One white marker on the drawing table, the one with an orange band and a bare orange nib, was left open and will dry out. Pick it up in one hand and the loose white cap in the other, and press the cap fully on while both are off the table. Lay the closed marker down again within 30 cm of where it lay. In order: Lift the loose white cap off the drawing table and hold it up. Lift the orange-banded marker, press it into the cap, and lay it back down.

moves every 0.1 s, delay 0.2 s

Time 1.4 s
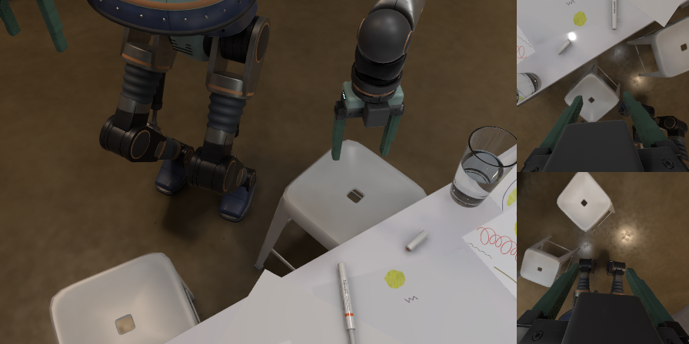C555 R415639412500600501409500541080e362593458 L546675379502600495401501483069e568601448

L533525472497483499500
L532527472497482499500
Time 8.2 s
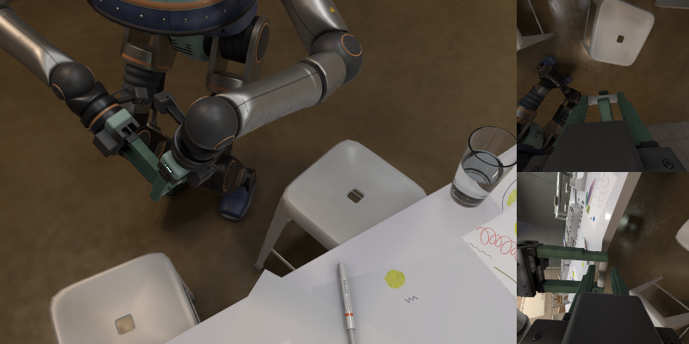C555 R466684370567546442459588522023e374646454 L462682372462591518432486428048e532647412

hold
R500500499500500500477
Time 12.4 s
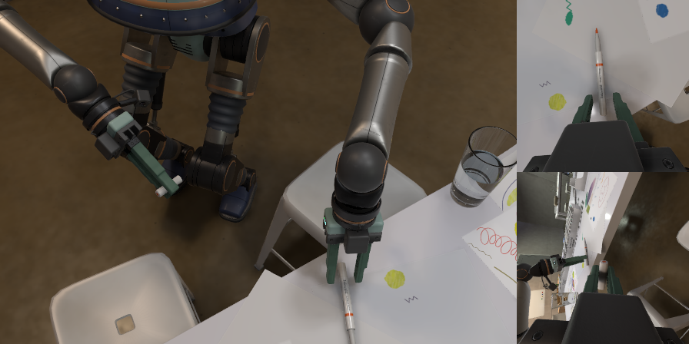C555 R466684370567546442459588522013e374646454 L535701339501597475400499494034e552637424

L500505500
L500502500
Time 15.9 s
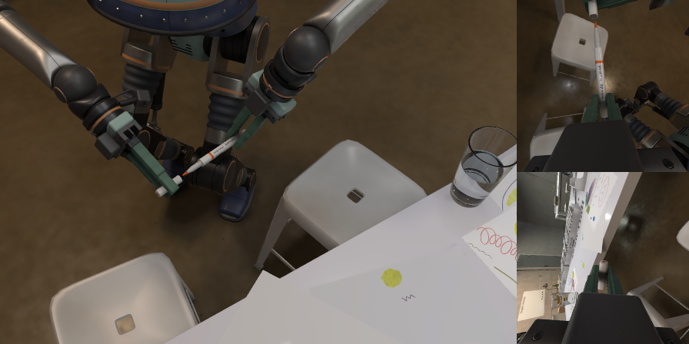C555 R466684370567546442459588522013e374646454 L489687400451587495434467568012e568605446

L493499493
L490498489
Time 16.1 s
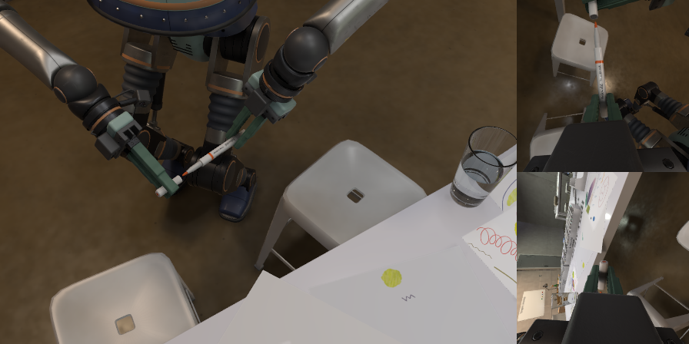C555 R466684370567546442459588522013e374646454 L489687400451587495434467568012e568606446

L489498488
L489498489
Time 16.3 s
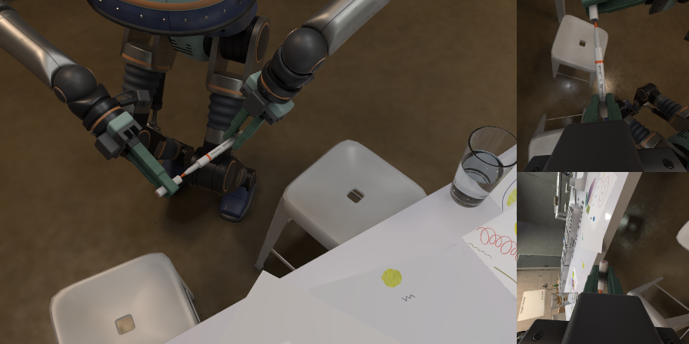C555 R466684370567546442459588522013e374646454 L487687398450586494434466567012e568609444

L490498489
L490498490
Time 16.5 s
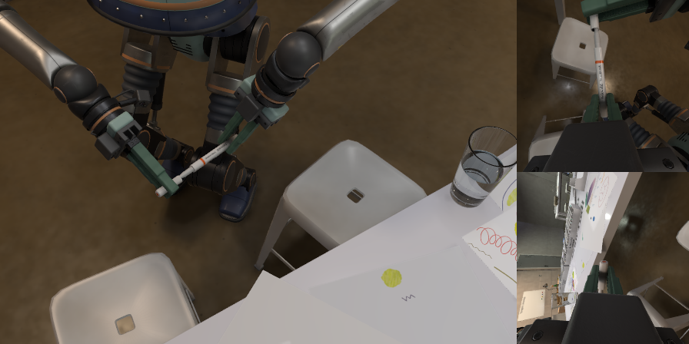C555 R466684370567546442459588522013e374646454 L484686395450587494434466567012e567613441

R502500501 L492498491499500501500
R504500503 L493497493498500501500
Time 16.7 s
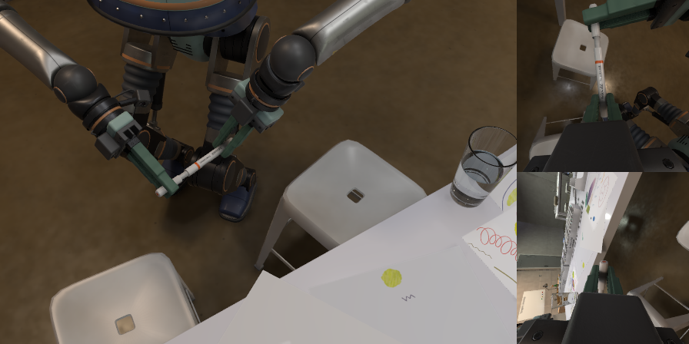C555 R466684370567546442459588522013e374646454 L482686393450587494434466567012e566617439

R506501505501499499500 L495496494498500501500
R510501508501497499500 L494495492497500502500
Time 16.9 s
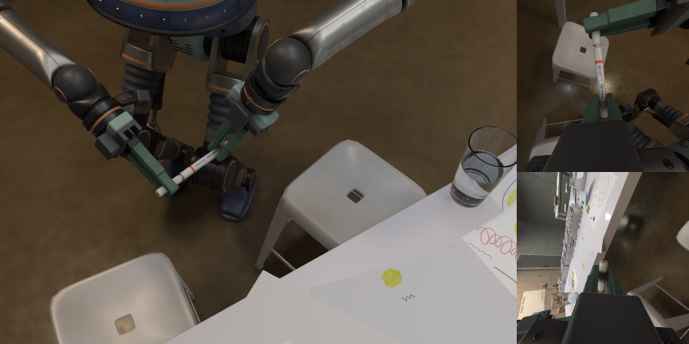C555 R466684370567546441458588522013e374646454 L481685391450586494434467567012e566618438

R513501510501497499500 L494494491496500503500
R515501512 L493493490
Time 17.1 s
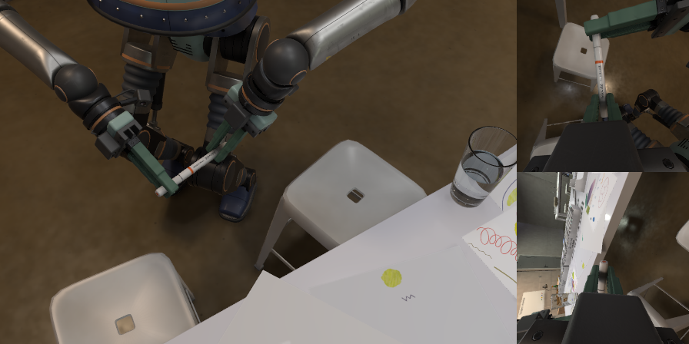C555 R466684370567546441459588522013e374646454 L481685391451587494434467567012e566619438

R514502511501497499500
hold
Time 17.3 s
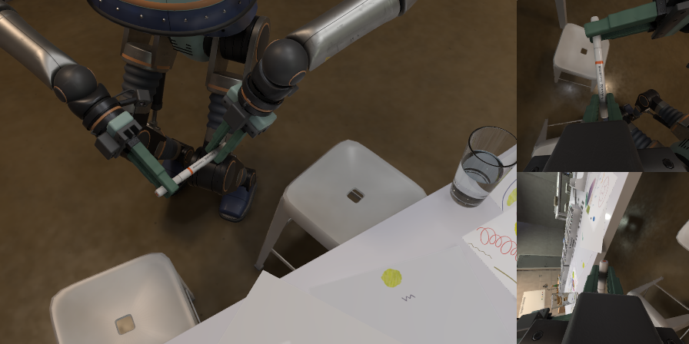C555 R467684371567546442459589522013e374647454 L480685390450586493434468568013e565619438

hold
R509501508501497500500
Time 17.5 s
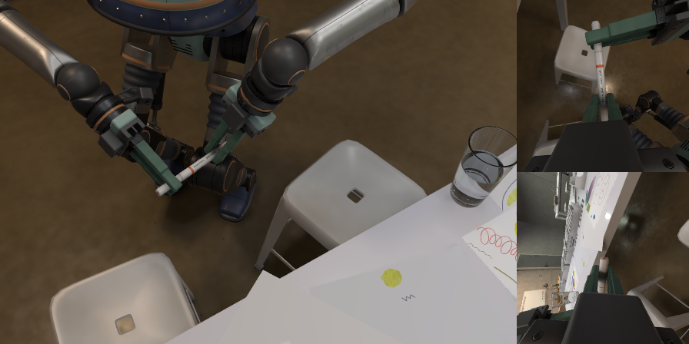C555 R467684371568546442459589522013e374647454 L480684390450586493434468568013e565619438

hold
L495496495497499503500
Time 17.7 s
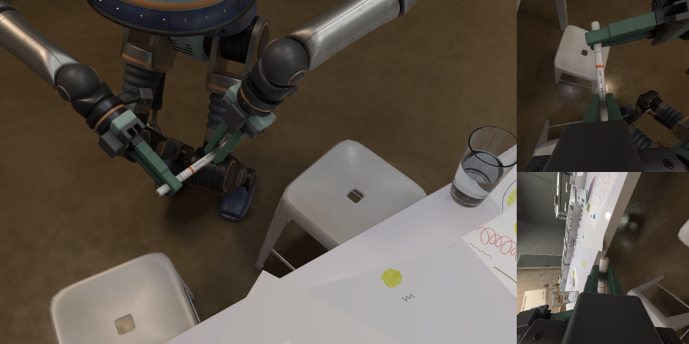C555 R467684371568546442459589522013e374647454 L480684390450586493434468568012e565619438

hold
hold
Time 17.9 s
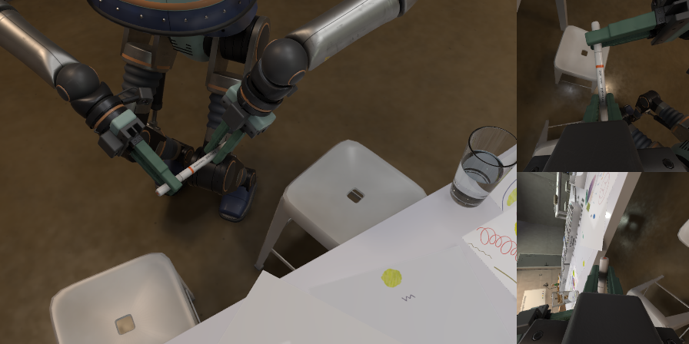C555 R467684371568546442459588522012e374646454 L480684390450586493434468568012e565619438

R507502505 L493497492499500502500
R504501502500499500500 L490498490
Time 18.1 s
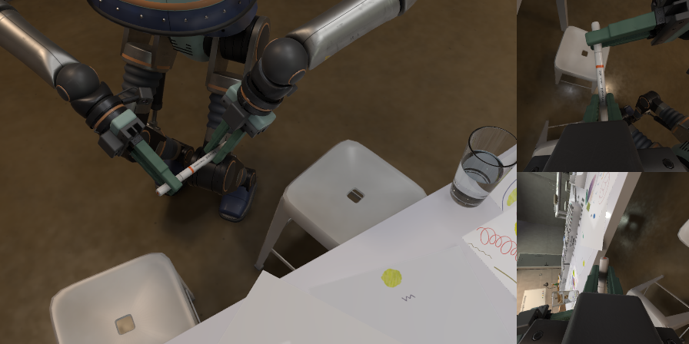C555 R467683371568546443459588522012e374646454 L480684390450586492434468568012e566619438

R502501501500500500500 L492499493499500501500
R502500502 L496500497500500501500
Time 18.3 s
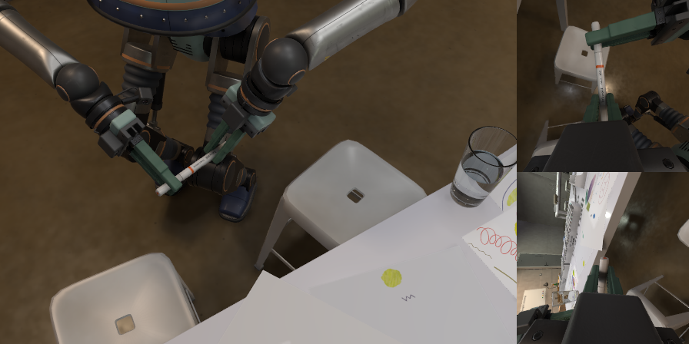C555 R467684371568546442459588522012e374646454 L479684389450586493434467568012e565622437

R503500502500499500500 L498500499
R502500500500500500522 L499500500
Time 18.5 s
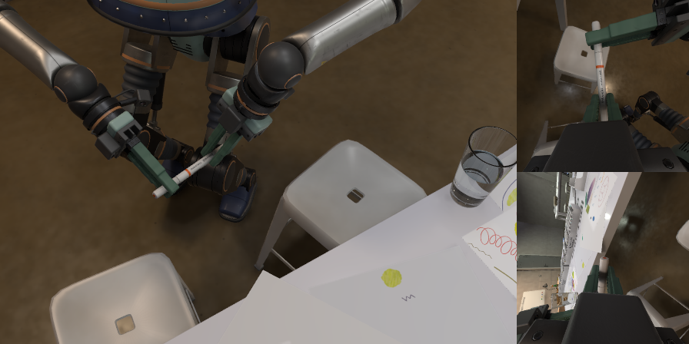C555 R466684370567546442459588522012e374646454 L478685389450587493434467568012e564622436

L499500500500501500500
hold
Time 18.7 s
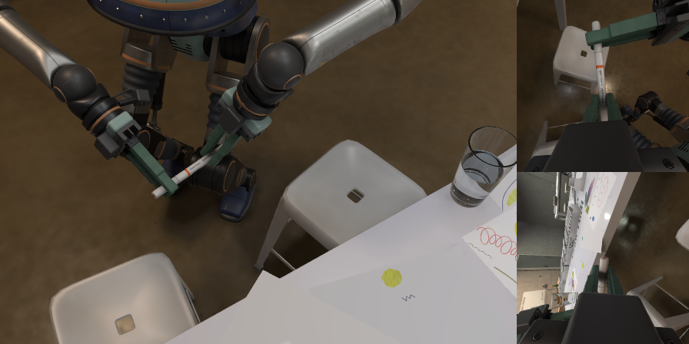C555 R466684370567546442458588522012e374646454 L478685389450586494434467567012e564622436

L500500500500500500500
L500500500
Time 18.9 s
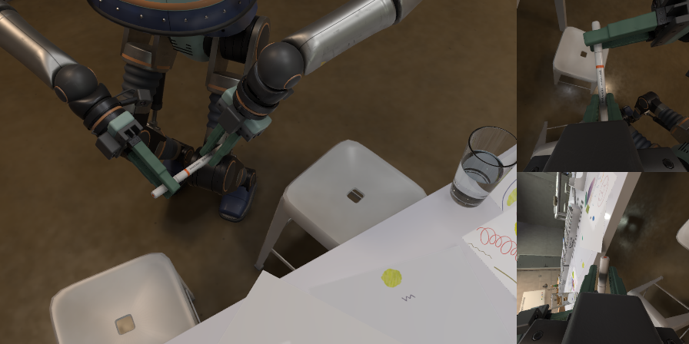C555 R466684370567546442459588522029e374646454 L478685389450586494435467568012e564623436

hold
R499499501
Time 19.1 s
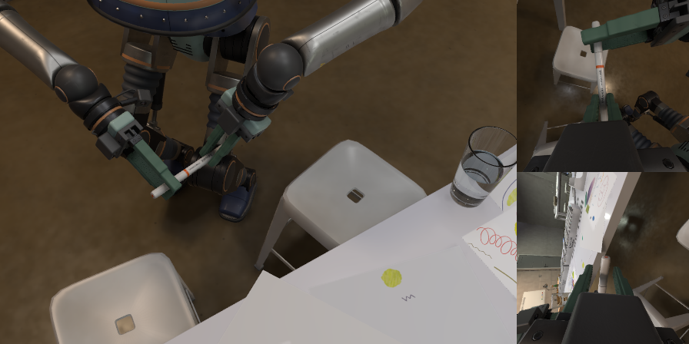C555 R466684370567546442459588522034e374646454 L478685389450586494435467568012e564623436

R495497504 L503502497500498499500
R490493508 L508503493500495498500
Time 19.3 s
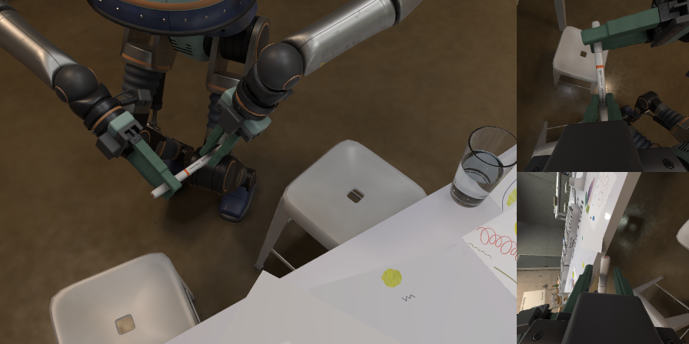C555 R466684370567546442459588522034e374646454 L478685389450586494435467568012e564623436

R484489514 L517505485500492496500
R480485518 L525507477500489494500
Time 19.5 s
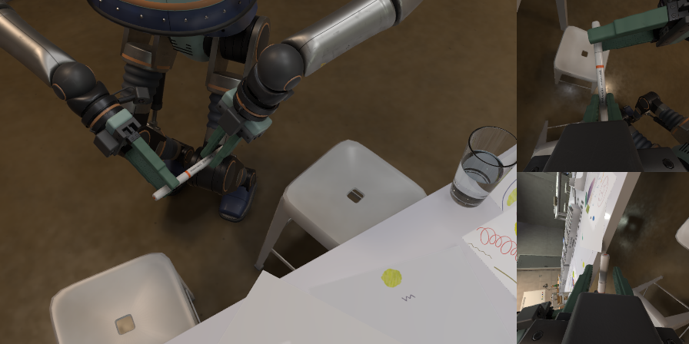C555 R465683371567546442459588523034e373646454 L479685388451587493433467566012e564623436

R481488516 L533507470500487494500
R486491511 L538506465500486493500
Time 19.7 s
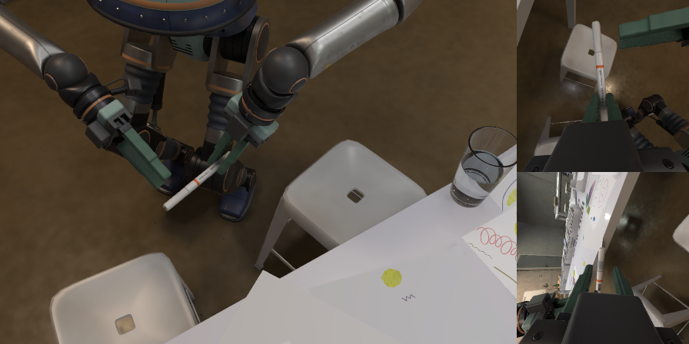C555 R460679376567546442459588522034e365646457 L485687383455589489426470560012e565622436

R494496506 L541506463500485493500
L541506462500485493500
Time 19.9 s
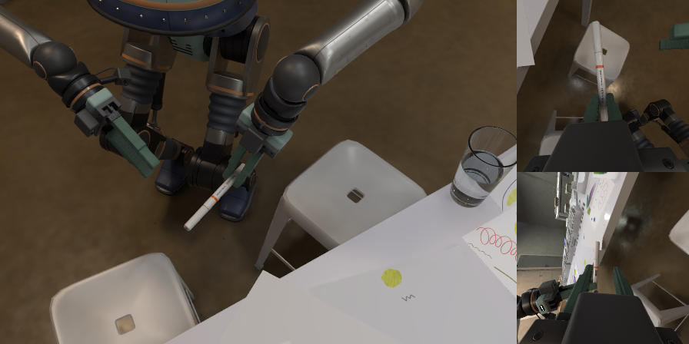C555 R457678378567546442459588522034e363646458 L491688377459590486420473554012e565622437

L542506462500485493500
R500500500 L541506463499486493500
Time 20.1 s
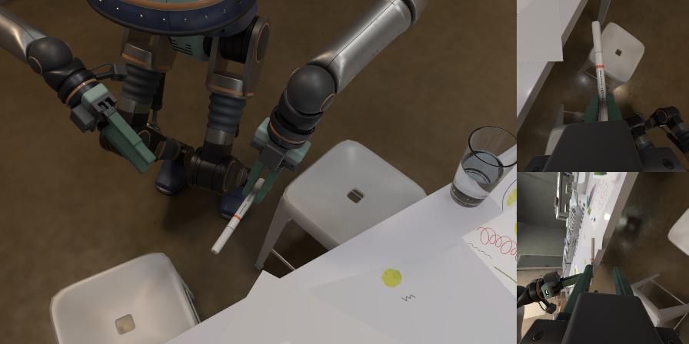C555 R456677379567546442459588522034e361645459 L502690367467593481412478542012e564623436

L542505463499485492500
L542506463500485492500
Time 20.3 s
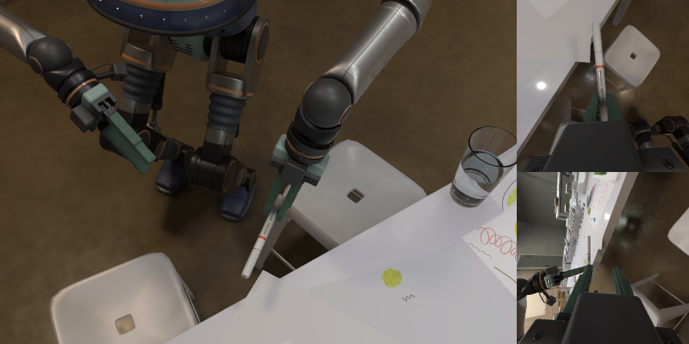C555 R456677379567546442459588522034e361645459 L511691360474594478407482532012e563626434

L539507465500485493500
L536510468499486493500e486514485
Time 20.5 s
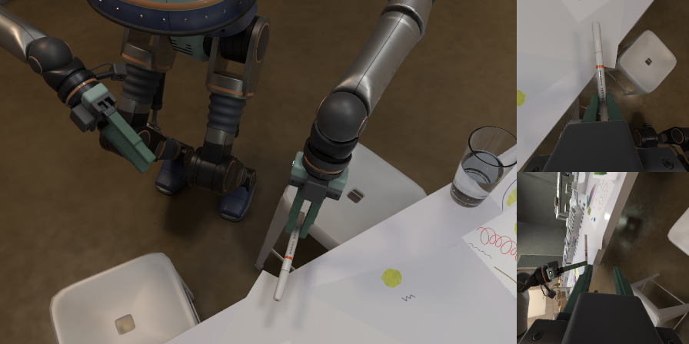C555 R456677379567546442459588522034e361645459 L520692352482595476403487521012e561629431

L530516474499486493500e487511488
L522521481499487493500
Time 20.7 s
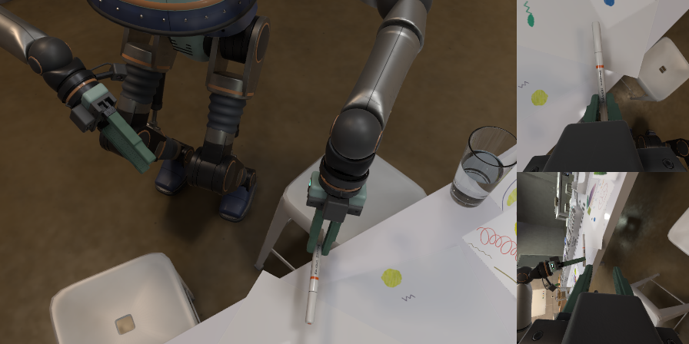C555 R456677379567546442459588522034e361645459 L528694345489596475401492511012e558633428

L514521488499490495500
L508517494500494497500
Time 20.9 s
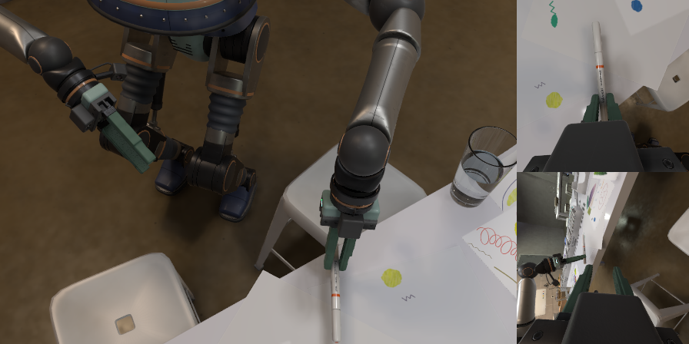C555 R456677379567546442459588522034e361645459 L533699341497596474400497501012e555635425

L504511497500497498500
L500505499
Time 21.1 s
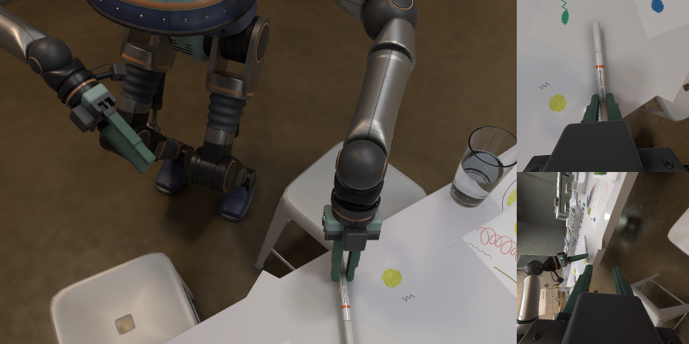C555 R456677379567546442459588522034e361645459 L535702340500596474400499497012e554636425

L499501500
hold
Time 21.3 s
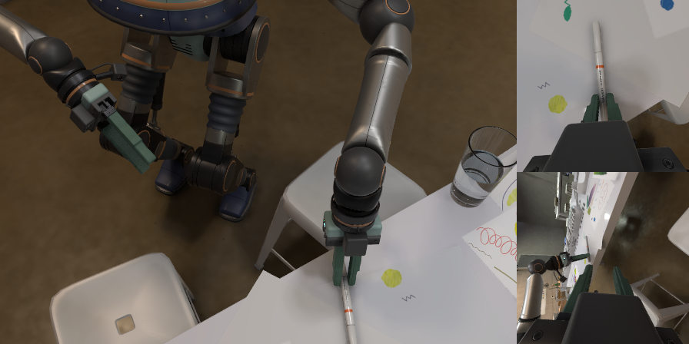C555 R456677379567546442459588522034e361645459 L536704339501596474400500495012e553638424

L500501500
hold
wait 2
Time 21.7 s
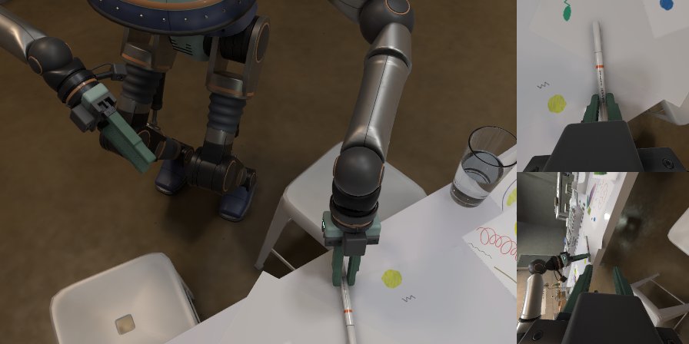C555 R456677379567546442459588522034e361645459 L535704339501596473400500495012e553638424

L500501500500500500522
hold
hold
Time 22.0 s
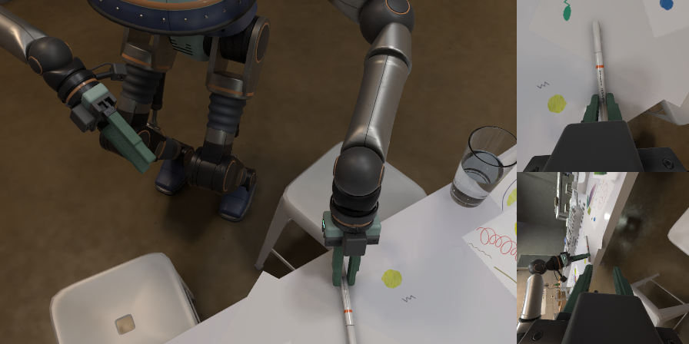C555 R456677379567546442459588522034e361645459 L535704339501596473400500495015e553638424

hold
hold
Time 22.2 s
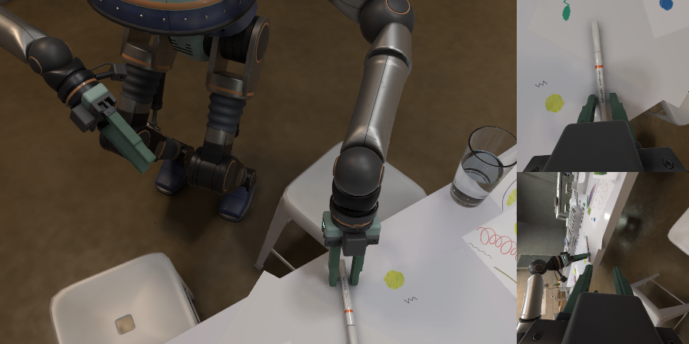C555 R456677379567546442459588522034e361645459 L535704339501596473400500495028e553638424

hold
L500498501
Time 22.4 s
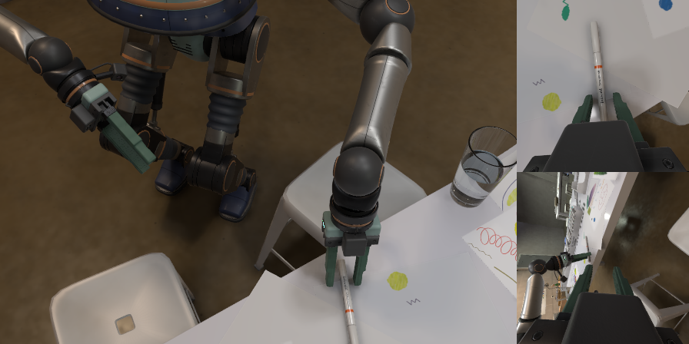C555 R456677379567546442459588522034e361645459 L535704339501596473400500495034e553638424

L500493501
L500485502
L500475502
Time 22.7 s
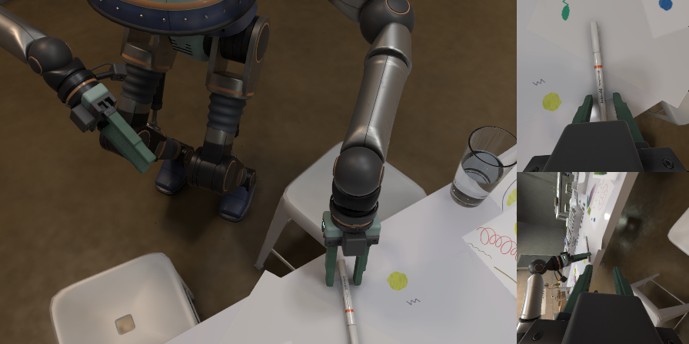C555 R456677379567546442459588522034e361645459 L535704339501596473400500495034e553637424

L500467503
L500461504
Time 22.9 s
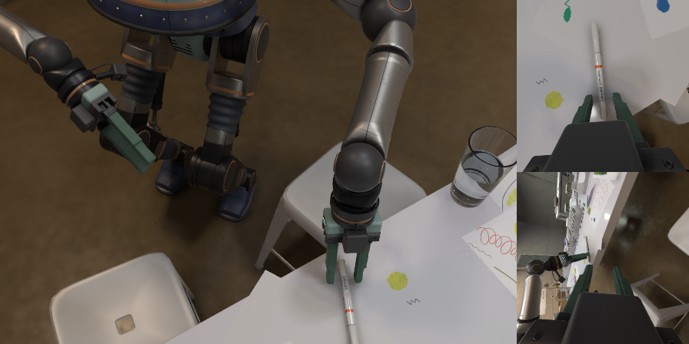C555 R456677379567546442459588522034e361645459 L535700340501596473400500495034e554636425

L499465504
L500473502
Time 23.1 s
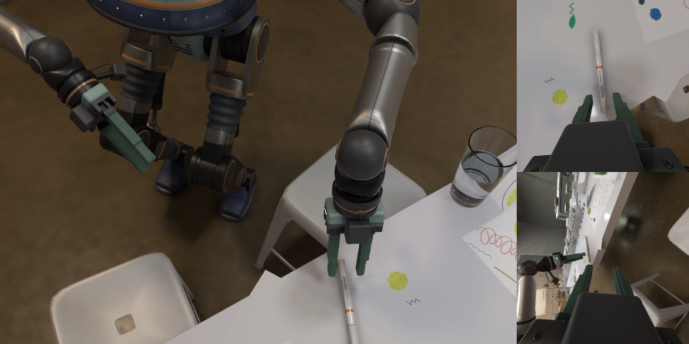C555 R456677379567546442459588522034e361645459 L536692340501596473400500495034e556633426

L500485501
L500494501
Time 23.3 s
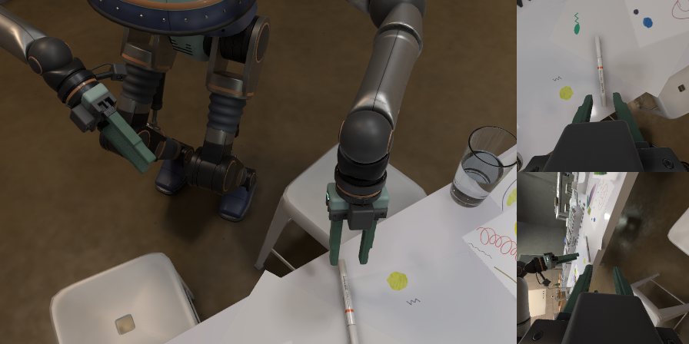C555 R456677379567546442459588522034e361645459 L535685341501596473400500495034e556631426

L500498500
hold
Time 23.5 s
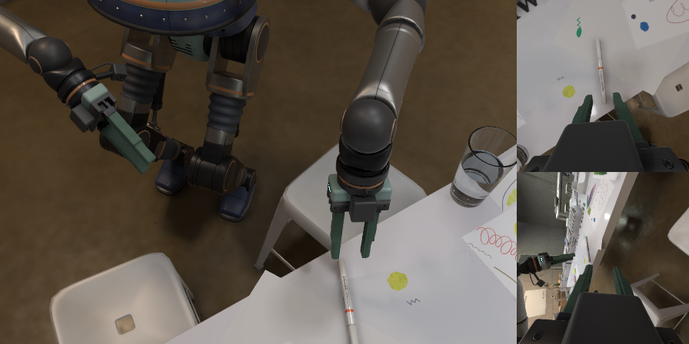C555 R456677379567546442459588522034e361645459 L535682341501596473400500495034e556631426

hold
hold
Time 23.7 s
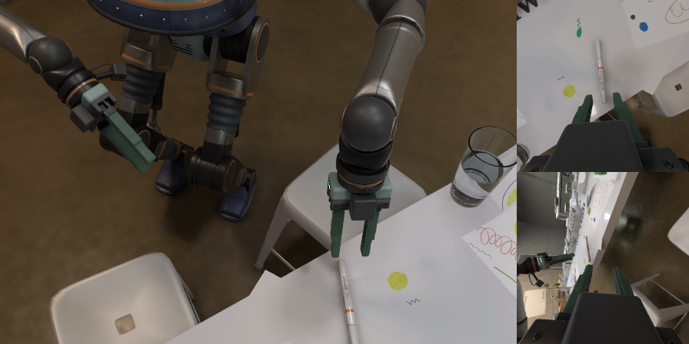C555 R456677379567546442459588522034e361645459 L535682341501596473400500495034e556631426

hold
hold
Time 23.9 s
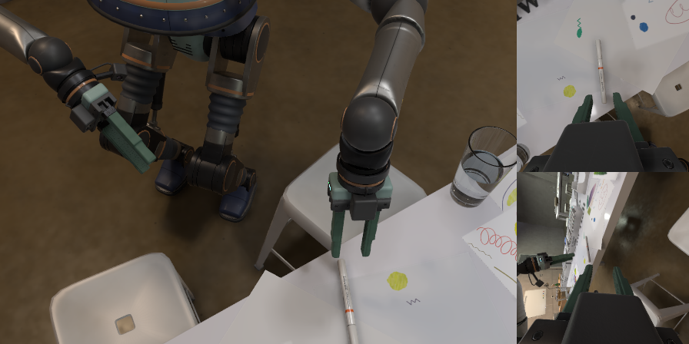C555 R456677379567546442459588522034e361645459 L535682341501596473400500495034e556631426

hold
hold
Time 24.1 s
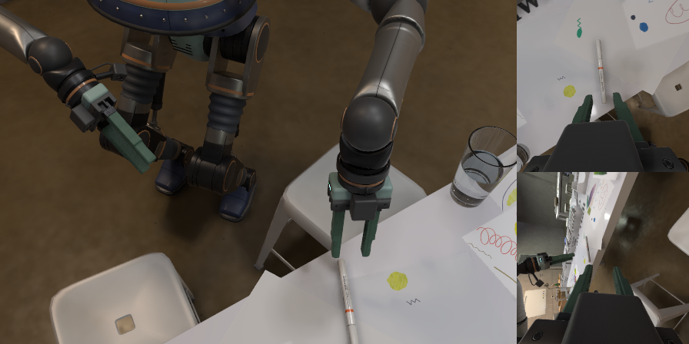C555 R456677379567546442459588522034e361645459 L535682341501596473400500495034e556631426

hold
hold
